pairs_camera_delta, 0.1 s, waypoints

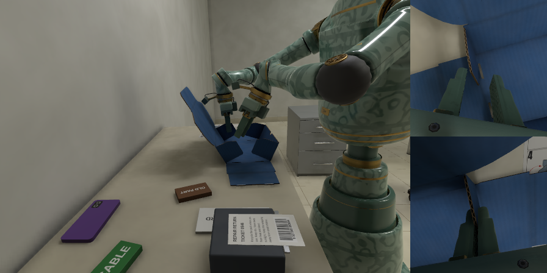R 101 -32 1033, 15 94 30, 4 -31 95, 2. L 117 -11 803, -39 86 33, 49 -11 87, 30. Base. Camera 349, -7 -95 -30

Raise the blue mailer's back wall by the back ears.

R: position x=+12 y=+5 z=+2 rotation rx=+0.5 ry=-4.1 rz=+12.7 grip=-2 | L: position x=+20 y=-8 z=-2 rotation rx=-4.8 ry=+12.3 rz=-3.6 grip=-3 | base forward=+0 left=+0 turn_left=+0.0
